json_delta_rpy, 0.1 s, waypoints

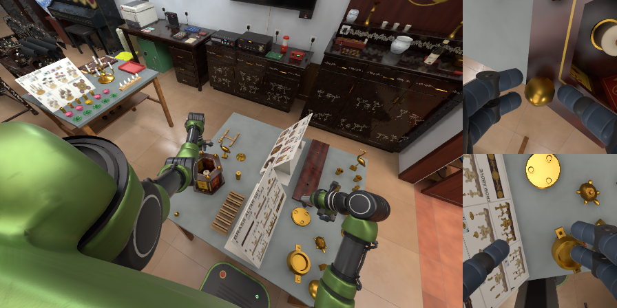R 464 -127 1146, 17 -2 -99, -9 -100 0, 53, tips 0 -36 145, 12 35 146, -12 34 146. L 587 493 984, 21 6 -98, -94 -28 -21, 30, tips 0 24 145, 12 -23 146, -12 -23 147. Base. Head 28 53. Camera 100 37 1820, 53 28 -80, 47 -88 0

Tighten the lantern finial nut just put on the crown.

{"right": {"position": {"x": -0.8, "y": -0.4, "z": 0.1}, "index": {"index_x": 0.0, "index_y": 0.3, "index_z": 0.0}, "middle": {"middle_x": 0.0, "middle_y": 0.3, "middle_z": 0.0}}, "left": {"rotation": {"roll": 0.1, "pitch": 0.4, "yaw": 48.4}, "thumb": {"thumb_x": 0.0, "thumb_y": -0.5, "thumb_z": -0.1}, "index": {"index_x": 0.0, "index_y": -0.1, "index_z": -0.1}, "middle": {"middle_x": 0.0, "middle_y": 1.4, "middle_z": -0.1}}, "base": {"forward": 0.7, "left": 0.7, "turn_left": -0.1}, "head": {"pan": -0.7, "tilt": -0.4}}
